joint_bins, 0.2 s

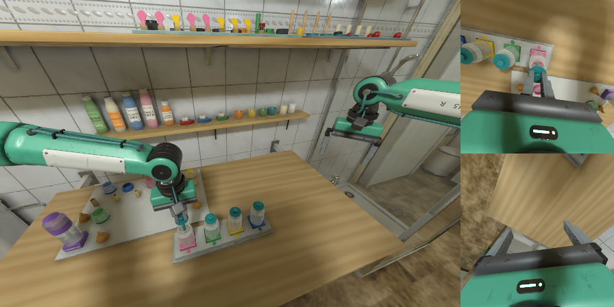R joints 131 54 -122 96 -67 91 -116, 581 -363 1167, 0 0 -100, 47 88 0, 110. L joints 117 43 -114 129 103 -75 99, 428 162 1037, -1 0 -100, -32 95 1, 14. Torso joints 649. Base. Camera 145 2 1459, 83 2 -55, 3 -100 0

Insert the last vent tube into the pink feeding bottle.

128 128 128 128 128 128 128 255 121 127 123 129 118 133 131 17 129 128 128 128
